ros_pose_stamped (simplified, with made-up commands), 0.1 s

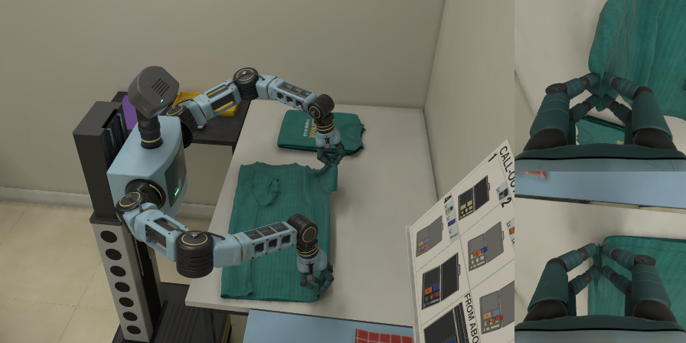R 589 -234 58, 26 0 -97, -96 -8 -26, 2, tips 19 -10 129, 19 9 128, -19 8 129, -19 -8 129. L 603 254 146, 23 0 -97, -97 -8 -23, 0, tips 19 8 128, 19 -8 129, -19 -8 129, -19 8 128. Base. Camera 597 -1275 1270, -14 78 -61, 99 15 -3
right_pose: {position: {x: 0.5890, y: -0.2335, z: 0.0578}, orientation: {x: -0.729, y: 0.672, z: -0.094, w: 0.088}}
right_gripper: {position: 0.0025}
right_thumb: {thumb_x: 0.0191, thumb_y: -0.0101, thumb_z: 0.1291}
right_index: {index_x: 0.0186, index_y: 0.0086, index_z: 0.1285}
right_middle: {middle_x: -0.0186, middle_y: 0.0083, middle_z: 0.1288}
right_ring: {ring_x: -0.0186, ring_y: -0.0078, ring_z: 0.1285}
left_pose: {position: {x: 0.6027, y: 0.2540, z: 0.1461}, orientation: {x: -0.731, y: 0.673, z: -0.087, w: 0.077}}
left_gripper: {position: 0.0001}
left_thumb: {thumb_x: 0.0186, thumb_y: 0.0082, thumb_z: 0.1282}
left_index: {index_x: 0.0186, index_y: -0.0081, index_z: 0.1288}
left_middle: {middle_x: -0.0186, middle_y: -0.0079, middle_z: 0.1287}
left_ring: {ring_x: -0.0186, ring_y: 0.0082, ring_z: 0.1284}
base: {forward: 0.0000, left: 0.0000, turn_left: 0.000}

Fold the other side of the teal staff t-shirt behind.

right_pose: {position: {x: 0.6036, y: -0.2332, z: 0.0521}, orientation: {x: -0.729, y: 0.672, z: -0.096, w: 0.090}}
right_gripper: {position: 0.0000}
right_thumb: {thumb_x: 0.0190, thumb_y: 0.0117, thumb_z: 0.1163}
right_index: {index_x: 0.0186, index_y: -0.0225, index_z: 0.1076}
right_middle: {middle_x: -0.0186, middle_y: -0.0234, middle_z: 0.1068}
right_ring: {ring_x: -0.0186, ring_y: 0.0230, ring_z: 0.1074}
left_pose: {position: {x: 0.6464, y: 0.2587, z: 0.1194}, orientation: {x: -0.728, y: 0.671, z: -0.103, w: 0.096}}
left_gripper: {position: 0.0000}
left_thumb: {thumb_x: 0.0186, thumb_y: -0.0123, thumb_z: 0.1164}
left_index: {index_x: 0.0186, index_y: 0.0233, index_z: 0.1064}
left_middle: {middle_x: -0.0186, middle_y: 0.0234, middle_z: 0.1065}
left_ring: {ring_x: -0.0186, ring_y: -0.0224, ring_z: 0.1075}
